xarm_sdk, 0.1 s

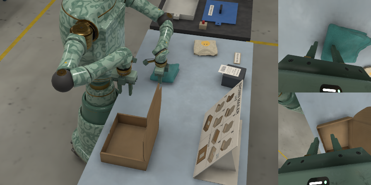R 295 -313 224, 1 0 -100, 100 4 1, 39. L 366 59 36, -1 16 -99, -6 98 16, 45. Base. Camera 796 -1519 1366, -25 71 -66, 95 33 -1
right.set_servo_cartesian([294.7, -312.6, 223.8, 179.7, -0.1, 92.1])
right.set_gripper_position(305)
left.set_servo_cartesian([366.1, 59.1, 36.1, 170.5, -0.1, -176.5])
left.set_gripper_position(345)
base.move(0.0, 0.0, 0.0)

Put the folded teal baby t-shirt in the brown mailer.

left.set_servo_cartesian([365.5, 59.4, 27.7, 170.6, -0.1, -176.5])
base.move(0.0, 0.2, 0.0)
